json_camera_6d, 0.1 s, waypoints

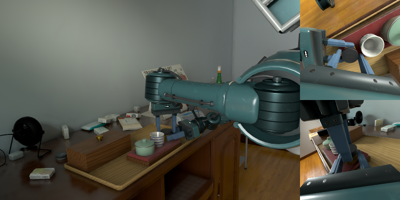R 72 148 1092, -94 27 -21, -27 -20 94, 41. L 67 124 1084, 4 97 22, -97 9 -20, 53. Base. Camera 438, -4 -97 -22
{"right": {"position": [0.072, 0.148, 1.092], "rotation": [-0.215, -0.941, -0.261, -0.272, -0.199, 0.941], "gripper": 0.041}, "left": {"position": [0.067, 0.124, 1.084], "rotation": [0.218, 0.206, -0.954, -0.975, 0.089, -0.204], "gripper": 0.053}, "base": [0.000, 0.000, 0.000]}

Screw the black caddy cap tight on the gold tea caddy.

{"right": {"position": [0.072, 0.148, 1.092], "rotation": [-0.208, -0.942, -0.264, -0.272, -0.203, 0.941], "gripper": 0.031}, "left": {"position": [0.067, 0.119, 1.083], "rotation": [0.226, 0.205, -0.952, -0.973, 0.092, -0.211], "gripper": 0.053}, "base": [0.000, 0.000, 0.000]}
